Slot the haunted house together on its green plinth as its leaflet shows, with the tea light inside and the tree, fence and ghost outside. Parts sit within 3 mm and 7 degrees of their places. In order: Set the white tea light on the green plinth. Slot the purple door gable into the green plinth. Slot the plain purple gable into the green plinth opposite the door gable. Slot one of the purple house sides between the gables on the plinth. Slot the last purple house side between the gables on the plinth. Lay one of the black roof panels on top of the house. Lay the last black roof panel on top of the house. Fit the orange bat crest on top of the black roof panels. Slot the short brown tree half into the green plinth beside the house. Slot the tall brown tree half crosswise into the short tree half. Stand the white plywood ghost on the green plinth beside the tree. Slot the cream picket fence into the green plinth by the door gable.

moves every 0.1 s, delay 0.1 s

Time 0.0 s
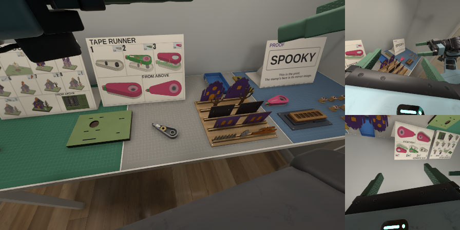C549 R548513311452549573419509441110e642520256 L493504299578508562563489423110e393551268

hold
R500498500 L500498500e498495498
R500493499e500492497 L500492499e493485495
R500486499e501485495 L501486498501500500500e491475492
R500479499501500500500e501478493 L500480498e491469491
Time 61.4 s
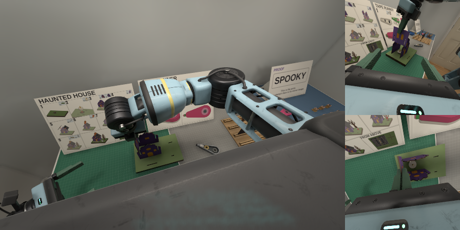C549 R458617321493596526596500527002e537558327 L426616282572514568568502427109e410611171

R500516501
R500518500
R500519500
R500519500
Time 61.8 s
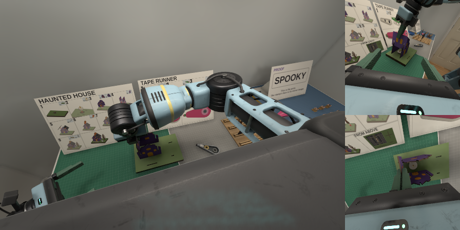C549 R458624321492596526596500527002e536562326 L426616282572514568568501427109e410611171

R500519500
R500517500
R501521499499500500500
R500524501
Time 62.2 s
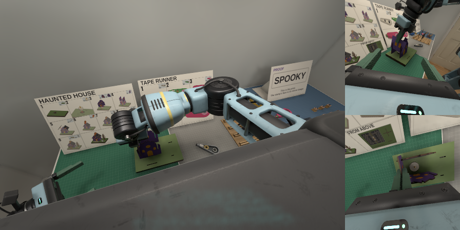C549 R458630322492596527596500527001e536564326 L426616282572514568568502427109e410611172

R500527502
R500523501
R501516500
R501515500
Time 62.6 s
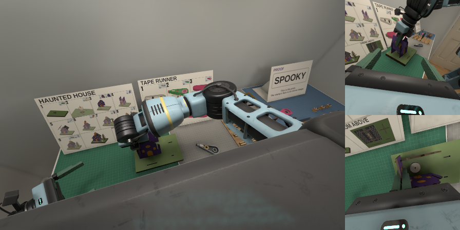C549 R457635322492596527596500527002e535567325 L426616282572514568568501427109e410611171

hold
hold
hold
hold
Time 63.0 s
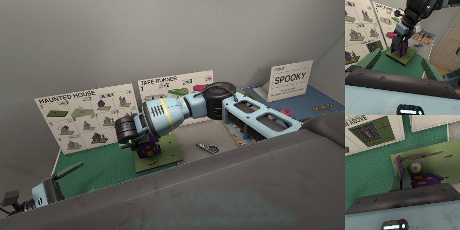C549 R458636322492596526596501527002e536567325 L426616282572514568568501427109e410611171

hold
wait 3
R501499501
R501489501
R500478501
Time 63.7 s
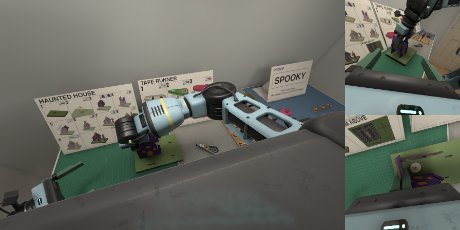C549 R458635321492596526596500527002e536566325 L426616281572514568568501427109e410611171

R500473500
R500473500
R500473500
R499467501
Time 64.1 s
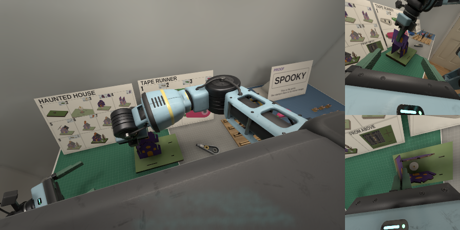C549 R458624322492596526596501527002e537560327 L426616282572514568568502427109e410611171

R498460501
R495453503499500500500
R493454504498501501500
R497475501494501499500
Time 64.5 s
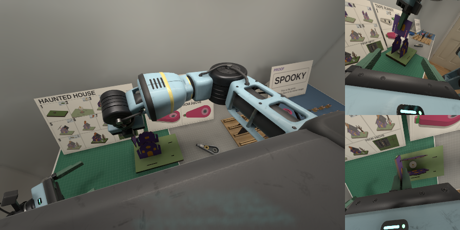C549 R457608322492596526596501527002e536552328 L426616282572514568568502427109e410611171

R502502497491499496500
R504527497493499496500
R504540498496500498500
R503539499
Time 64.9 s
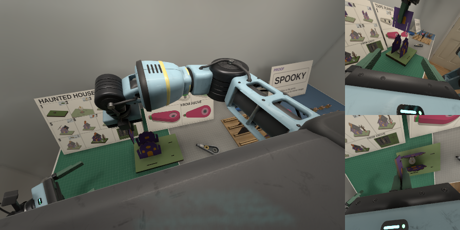C549 R457606322495599516596500527002e535552327 L426616282572514568568502427109e410611171

R501528500
R501517500
R500510500
R500506500
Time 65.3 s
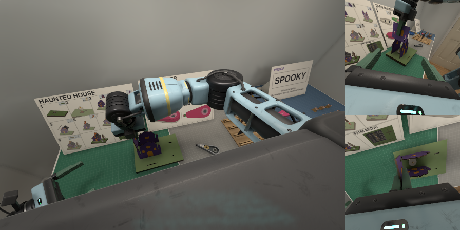C549 R458619322496599515596500527002e536559327 L426616282572514568568502427109e410611171

R500503500
hold
hold
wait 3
R501501499497500499500
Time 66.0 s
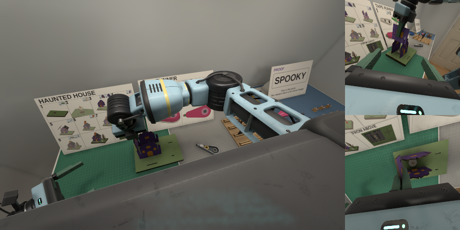C549 R458620322496599515596500527002e536559327 L426616282572514568568502427109e410611171

R501502499494499499500
R500502500494499499500
R500502501494500498500
R500502501
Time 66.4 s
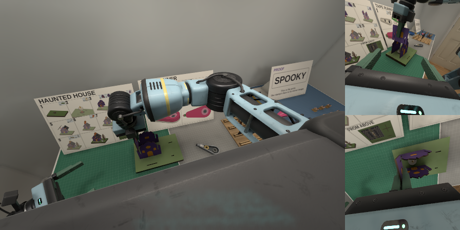C549 R458621322498600506596500528002e536560326 L426616282572514568568502427109e410611171

R500504500
R500508500
R500511500
R500513500
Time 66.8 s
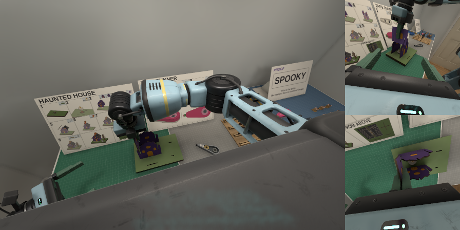C549 R458624322499600505596500528002e535562326 L426616282572514568568502427109e410611171

R500514500
R500517500
R500519500
R500519500
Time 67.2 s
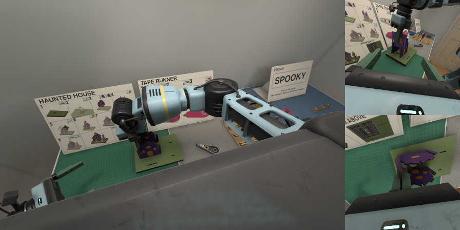C549 R458632322498600505596500528002e535566325 L426616282572514568568502427109e410611171

R500517500
R500511500
R500504501
R499501502
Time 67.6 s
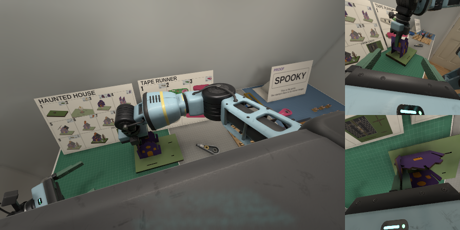C549 R458636322498600505596500528002e535568324 L426616282572514568568502427109e410611171

R499500504
hold
hold
R500502499504500501500
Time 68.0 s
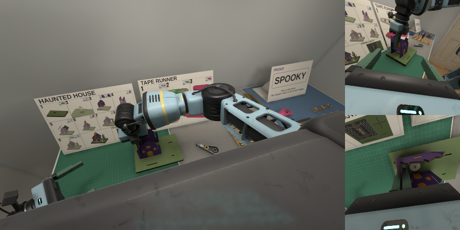C549 R458636323499600505596500528002e534568324 L426616282572514568568502427109e410611171

R500503499507500502500
R501504498506500502500
R501504499504500502500
R500503499502500501500
